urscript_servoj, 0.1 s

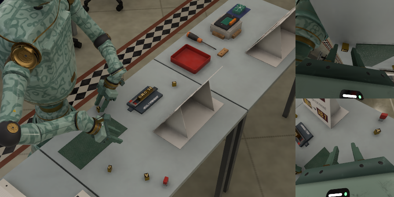R joints 60 80 -89 128 32 -38 66, 435 -285 111, 65 30 -70, 43 -90 1, 40. L joints 35 10 -60 98 98 -113 147, 284 -55 27, -38 -37 -85, 68 -73 1, 42. Torso joints 367. Base. Camera 772 -1331 1474, -13 68 -72, 98 18 -1
servoj([1.0515, 1.3878, -1.5591, 2.2336, 0.5626, -0.6649, 1.1438]) # right
rq_move(162) # right
servoj([0.6129, 0.1724, -1.0526, 1.7034, 1.7137, -1.9671, 2.5733]) # left
rq_move(158) # left
set_torso([0.367])
set_base([0.000, 0.000, 0.0000])

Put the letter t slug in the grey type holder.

servoj([0.6121, 0.1736, -1.0523, 1.7042, 1.7138, -1.9669, 2.5727]) # left
rq_move(250) # left
set_base([0.000, 0.000, 0.0001])
